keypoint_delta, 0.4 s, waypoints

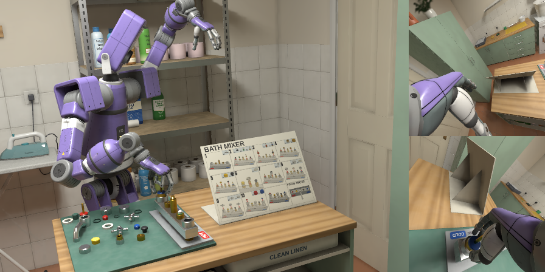R -201 591 1568, -1 100 0, 96 1 -27, 34, tips 11 20 124, 24 69 125, 6 69 125, -10 43 57. L -2 88 2011, 0 100 0, -84 0 55, 96, tips 15 12 123, 21 -106 124, 4 -106 125, -13 -107 122. Base. Camera 704, -2 24 97, 100 7 0

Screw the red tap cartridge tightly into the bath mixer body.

R500436500493500503507501499t503498500i499507500m500505500r500497510 L500500500 B500500500
